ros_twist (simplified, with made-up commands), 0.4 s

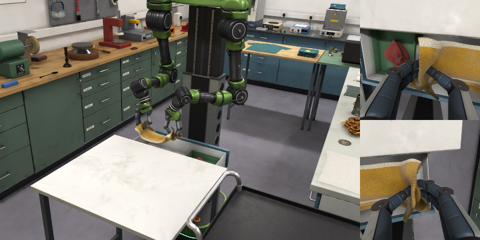R 319 -185 184, 11 -17 -98, -2 -98 17, 5, tips 0 -20 144, 12 2 147, -12 3 146. L 321 33 184, 11 18 -98, 1 -98 -18, 5, tips 0 20 143, 12 -2 146, -12 -2 146. Base. Camera 1844 827 1045, -82 -41 -41, -46 88 4

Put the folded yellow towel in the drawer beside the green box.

right_twist: {linear: {x: -0.047, y: 0.001, z: -0.200}, angular: {x: -0.08, y: -0.07, z: 0.01}}
right_gripper: {position: 0.000}
right_thumb: {thumb_x: 0.000, thumb_y: 0.000, thumb_z: 0.000}
right_index: {index_x: 0.000, index_y: 0.000, index_z: 0.000}
right_middle: {middle_x: 0.000, middle_y: 0.000, middle_z: 0.000}
left_twist: {linear: {x: -0.048, y: 0.001, z: -0.201}, angular: {x: 0.08, y: -0.05, z: 0.00}}
left_gripper: {position: 0.000}
left_thumb: {thumb_x: 0.000, thumb_y: 0.000, thumb_z: 0.000}
left_index: {index_x: 0.000, index_y: 0.000, index_z: 0.000}
left_middle: {middle_x: 0.000, middle_y: 0.000, middle_z: 0.000}
cmd_vel: {linear: {x: 0.000, y: 0.000}, angular: {z: 0.000}}
